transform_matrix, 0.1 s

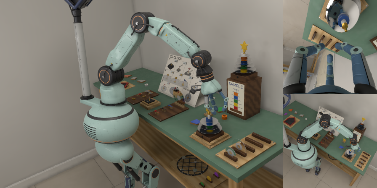R 90 -613 176, 0 -30 -95, 97 -21 6, 34, tips 0 -25 146, 22 12 146, -21 13 146. Base. Camera -850 -1127 742, 62 68 -39, 68 -71 -15
matrix: 0.223 0.975 -0.005 0.090 0.930 -0.215 -0.298 -0.613 -0.291 0.062 -0.955 0.176; gripper: 0.034; thumb: 0.000 -0.025 0.146; index: 0.022 0.012 0.146; middle: -0.021 0.013 0.146
base: 0.000 0.000 0.000

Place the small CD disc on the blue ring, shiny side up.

matrix: 0.231 0.971 -0.058 0.075 0.910 -0.237 -0.340 -0.658 -0.344 0.026 -0.939 0.143; gripper: 0.030; thumb: 0.000 -0.022 0.146; index: 0.018 0.010 0.145; middle: -0.018 0.010 0.145
